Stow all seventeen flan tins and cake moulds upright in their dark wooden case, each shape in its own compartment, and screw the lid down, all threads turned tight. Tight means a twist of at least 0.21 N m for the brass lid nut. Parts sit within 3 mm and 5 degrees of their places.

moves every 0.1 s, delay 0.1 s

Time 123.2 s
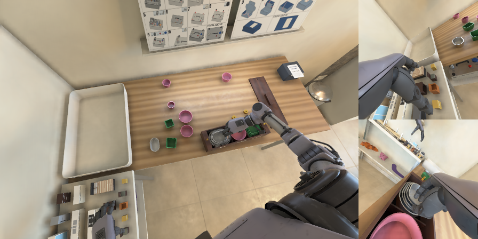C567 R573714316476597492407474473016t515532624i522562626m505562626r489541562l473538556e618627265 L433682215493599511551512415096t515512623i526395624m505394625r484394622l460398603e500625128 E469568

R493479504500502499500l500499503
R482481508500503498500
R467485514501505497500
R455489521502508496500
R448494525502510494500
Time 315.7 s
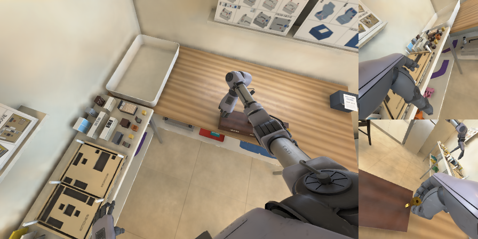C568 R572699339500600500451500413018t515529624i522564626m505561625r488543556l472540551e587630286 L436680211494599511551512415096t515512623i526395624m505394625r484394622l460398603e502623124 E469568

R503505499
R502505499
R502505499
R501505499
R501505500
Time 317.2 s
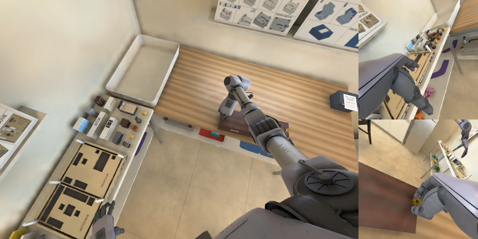C568 R574707338500600500451500413018t514529624i522563625m505560625r488543556l472540551e583630288 L436680211494599511551512415096t515512623i526395624m505394625r484394622l460398603e502623124 E469568

hold
hold
R500500500
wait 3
R500501500500503500500
R500501500500507500500t503522493i499488496m500491496
R500501500500516500500
R500501500500526500500
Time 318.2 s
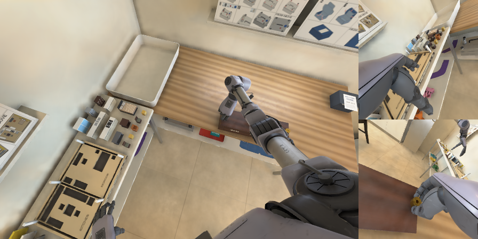C568 R574707338500600500447500415018t514529624i522563625m505561625r488543556l472540551e584630287 L436680211494599511551512415096t515512623i526395624m505394625r484394622l460398603e502623124 E469568

R500501500501539500500t504521493
R500501500501551500500
R500501500500557501500
R500501500500557501500
R500501499500557501500
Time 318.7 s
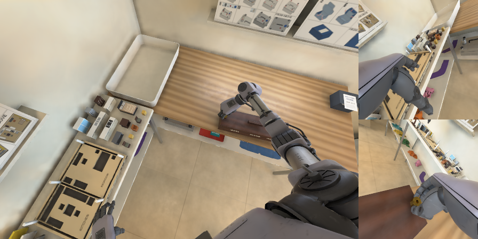C568 R574707339501600500401501483018t515529624i522563625m505560625r488543556l472540551e610629270 L436680211494599511551512415096t515512623i526395624m505394625r484394622l460398603e502623123 E469568

R500502499501555501500
R500502499501552501500
R499501498501550501500t503520494m500492497
R499501499501547501500
R498501499501546501500
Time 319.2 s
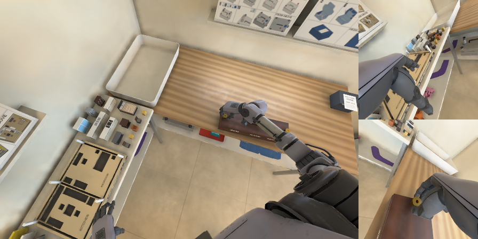C568 R574707339500600499429501570018t514529624i522563625m505560625r488543556l472540551e618631250 L436680211494599511551512415096t515512623i526395624m505394625r484394622l460398603e502624124 E469568

R498501499501546500500
R498501499501550500500
R498501499501555500500
R498501499500558500500
R498501500500558499500
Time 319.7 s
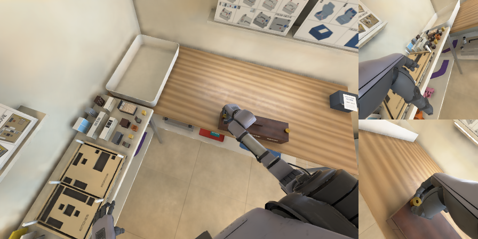C568 R574707339499600500511500599018t514529624i522563625m505561625r488543556l472540551e600643240 L436680211493599511551512415096t515512623i526395624m505394625r484394622l460398603e502623124 E469568

R498501500500558499500
R498501500500558499500
R498501500500558499500
R498500500500558499500
R498500501500557500500
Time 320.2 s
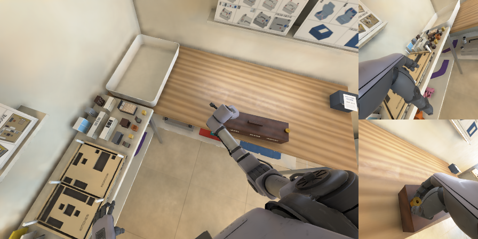C568 R574707339499600500587501549018t514529624i522563625m505561625r488543556l472540551e579648249 L436680211493599511551512415096t515512623i526395624m505394625r484394622l460398603e502623124 E469568

R498500501499558500500
R498500501499553500500
R498500501499547499500
R499500501499540500500t506520494i499489496
R499500501499533500500
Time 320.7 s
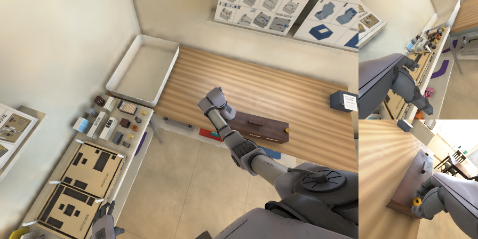C568 R574707338500600500590500456018t514529624i522563625m505561625r488543556l472540551e567643271 L436680210493599511551512415096t515512623i526395624m505394625r484394622l460398603e502623124 E469568

R499500501500521500500
hold
hold
hold
R500500500t502519494i499487496
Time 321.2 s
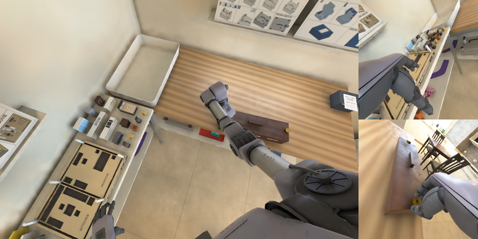C568 R574707338500600500572500431018t516529624i522564625m505561625r488543556l472540551e566639278 L436680210494599511551512415096t515512623i526395624m505394625r484394622l460398603e502623124 E469568

hold
hold
hold
R500500501500497500500t502518495i499489497m500493497
R500500502500493500500t501508498i500495499m500497499
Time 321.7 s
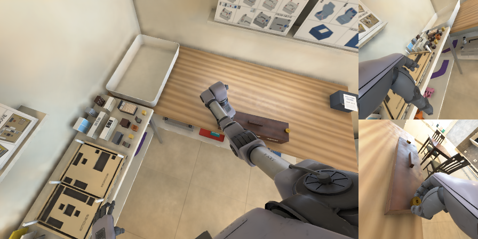C568 R574707338500600500573500432018t515529624i522564625m505560625r488543556l472540551e566639278 L436680211494599511551512415096t515512623i526395624m505394625r484394622l460398603e502623124 E469568

R500501502500482500500t500499500i500499500m500499500
R500501502500471500500i500500499m500501500
R500500501500458500500t500499500i500501500
R500499501501448500500t500499500
R499498501501443500500t500498500i500501500m500501499
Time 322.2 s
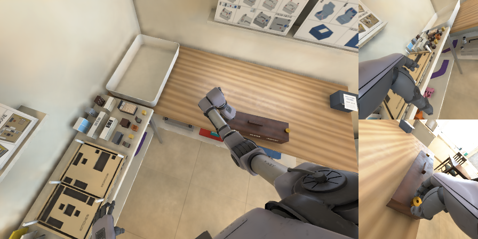C568 R574707339500600499597500474023t515527624i522566625m505563626r488543556l472540551e567643269 L436680211494599510551512415096t515512623i526395624m505394625r484394622l460398603e502624124 E469568

R499498501501442500500t500495500i500505500m500505499r500499502l500499501
R499499501501443500500i501507499m500509499r500499505l500499504
R500500500501443500500i500505500m500509499r500499505l501498505
R501500499501443500500i500501500m500504500r500499506l500498505
R501500499500444501500m500500501r500499505l500499504
